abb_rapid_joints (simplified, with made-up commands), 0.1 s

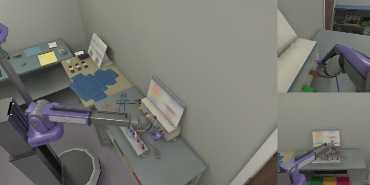R joints 19 80 260 -17 -41 83, 878 -293 72, 53 25 -81, 19 -97 -17, 0, tips 15 41 122, 16 61 122, 7 32 70, -8 29 64, -17 31 57. Torso joints 697. Base. Camera 467 -1046 1392, 21 68 -70, 95 -32 -3
MoveAbsJ [18.9,79.9,259.8,-16.6,-41.2,83.0], v10, fine, tool0;
g_MoveTo 0.0;
Set_thumb [15.4,40.8,121.6];
Set_index [15.9,60.9,122.0];
Set_middle [7.0,32.5,70.2];
Set_ring [-7.5,29.0,64.0];
Set_little [-17.2,31.2,56.7];
Set_torso [696.5];
Set_base [0.0,0.0,0.0];

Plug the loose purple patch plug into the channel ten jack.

MoveAbsJ [17.5,80.1,267.3,-21.6,-43.4,90.5], v300, fine, tool0;
Set_thumb [22.6,77.6,97.2];
Set_index [24.9,19.9,100.0];
Set_middle [6.9,32.3,70.1];
Set_ring [-7.9,28.3,62.9];
Set_little [-16.0,31.3,56.7];
Set_base [0.1,0.2,0.0];
